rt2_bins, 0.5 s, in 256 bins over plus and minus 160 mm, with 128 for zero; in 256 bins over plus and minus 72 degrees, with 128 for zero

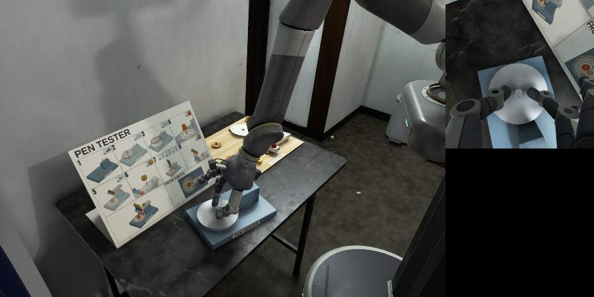R 603 211 68, 39 25 -89, 57 -82 2, 29, tips 0 -28 176, 30 109 169, 0 24 178, -30 109 169. Base. Camera 368 853 745, 27 -78 -57, -95 -32 -1

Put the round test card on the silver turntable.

0 130 113 168 127 130 126 161 128 116 128 128 134 123 128 142 128 128 134 123 128 128 128
